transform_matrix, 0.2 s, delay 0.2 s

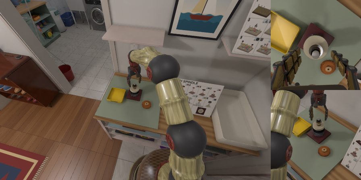R 697 229 1022, 0 -1 -100, 40 -92 0, 82. Camera 55 198 1768, 60 2 -80, 4 -100 0
matrix: 0.917 0.398 -0.004 0.697 0.398 -0.917 -0.006 0.229 -0.006 0.004 -1.000 1.022; gripper: 0.082

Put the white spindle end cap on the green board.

matrix: 0.917 0.398 -0.005 0.697 0.398 -0.917 -0.006 0.229 -0.007 0.003 -1.000 1.022; gripper: 0.033
